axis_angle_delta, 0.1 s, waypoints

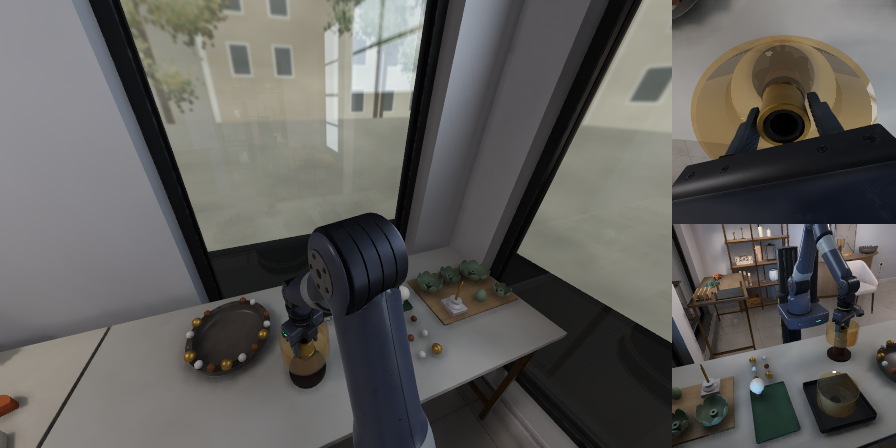R 437 78 132, 1 -1 -100, 42 -91 1, 57. Base. Camera 26 124 775, 82 -28 -50, -33 -95 0

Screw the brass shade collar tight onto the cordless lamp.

position: 0.0 0.0 0.0; rotation: -0.66 0.08 0.75 0.5; gripper: 6.0
base: 0.0 -0.1 0.0
